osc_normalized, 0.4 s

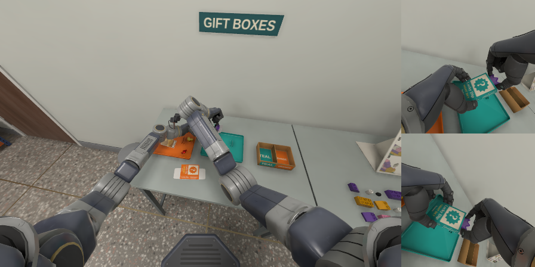R 605 -77 136, -13 -49 -86, 97 -25 0, 16, tips 15 25 124, 15 69 125, 7 43 68, -10 41 61, -21 40 56. L 618 -25 79, -22 -90 -39, -97 25 -2, 51, tips 15 -13 124, 23 -79 125, 6 -79 125, -10 -43 56, -22 -41 51. Base. Head 0 49. Camera 113 1 648, 66 0 -75, 0 -100 0

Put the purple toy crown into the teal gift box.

[0.000, 0.000, 0.000, 0.000, 0.000, 0.000, 0.54, -0.002, -0.065, 0.005, 0.000, 0.061, 0.006, 0.000, 0.000, 0.000, 0.000, 0.000, 0.000, 0.000, 0.000, 0.000, 0.000, 0.000, 0.000, 0.000, 0.000, 0.000, 0.25, 0.000, 0.000, 0.000, 0.000, 0.000, 0.000, 0.000, 0.000, 0.000, 0.000, 0.000, 0.000, 0.000, 0.000, 0.000, 0.000, 0.000, 0.000, 0.000, 0.000]
